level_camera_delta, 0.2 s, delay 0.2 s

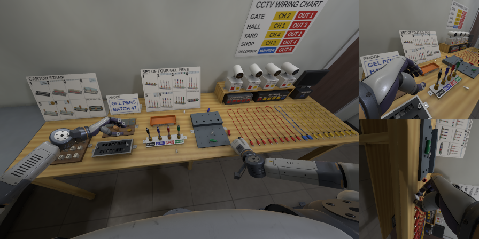R 361 641 349, 59 67 45, -60 -1 80, 1, tips 15 36 124, 15 60 126, 7 44 72, -10 40 64, -21 39 58. L -296 499 372, 72 68 12, -14 30 -94, 24, tips 15 -27 124, 21 -66 126, 4 -66 126, -12 -67 122, -27 -69 109. Base. Head -7 49. Camera 654, 0 75 66, 100 0 0

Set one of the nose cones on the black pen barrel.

R452448504485499507499t500502500i501494498m500500500r500500500l500500500 L500500500500500500501t500500500i500500500m500500500r500500500l500500500 B500500500
